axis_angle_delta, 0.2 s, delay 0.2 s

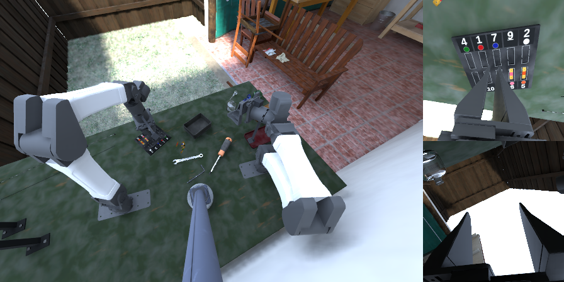R 288 -235 986, 84 50 -22, -47 86 20, 75. L 325 152 899, 5 1 -100, -24 97 0, 12. Camera -96 -18 1478, 48 -13 -87, -27 -96 0

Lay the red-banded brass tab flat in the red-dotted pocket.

right position: 0.0 0.0 0.0
left position: -2.5 -6.2 0.1; rotation: 0.01 0.10 -0.99 25.3
